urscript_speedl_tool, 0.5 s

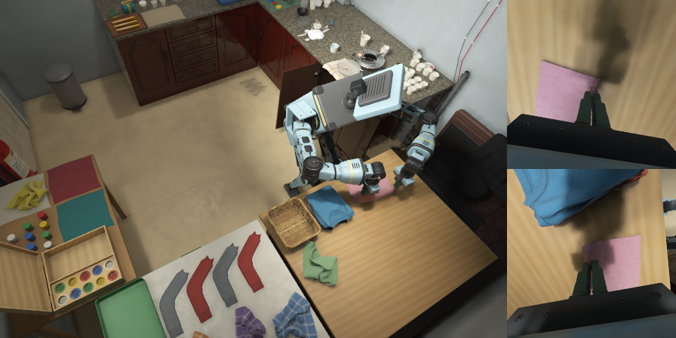R 629 1495 877, 0 100 1, -34 0 94, 6. L 835 1525 944, 0 100 3, 35 3 -94, 5. Base. Camera 2361, 2 83 56, 100 -3 0

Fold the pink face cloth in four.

speedl(in_tool([-0.013, 0.096, 0.009, 0.01, 0.00, 0.09]), a=5) # right
rq_move(239) # right
speedl(in_tool([0.013, -0.054, 0.011, 0.12, 0.01, 0.09]), a=5) # left
rq_move(249) # left
set_base([0.000, 0.000, 0.000])
